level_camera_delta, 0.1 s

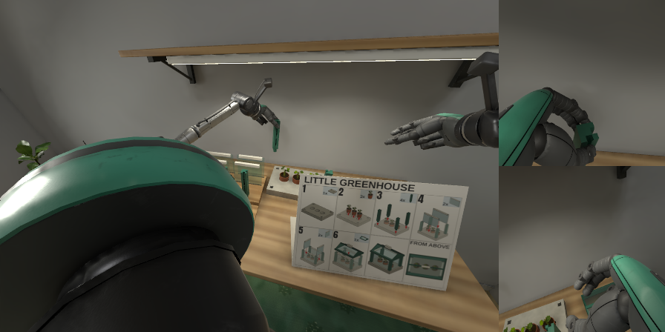R 375 217 395, -47 67 57, 77 1 63, 35, tips 15 22 124, 24 72 125, 6 72 125, -10 40 66, -21 39 59. L 108 294 701, 68 73 3, 5 -1 -100, 19, tips 15 -28 124, 24 -62 125, 6 -63 125, -10 -43 56, -22 -42 51. Base. Head 60 35. Camera 586, -2 60 80, 100 4 0

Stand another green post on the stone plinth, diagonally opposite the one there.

R500500500500500500501t500500500i500500500m500500500r500500500l500500499 L511535505500518499485t501486496i499507498m499507497r500501500l500500500 B500500500 E500500
